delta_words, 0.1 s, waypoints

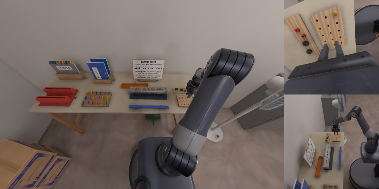R 381 622 478, 0 100 0, -1 0 -100, 24. Base. Head 0 52. Camera 723, 0 79 62, 100 0 0

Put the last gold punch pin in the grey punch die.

R right 62 down 12 near 28 tipaway 0 B500501500 E499500
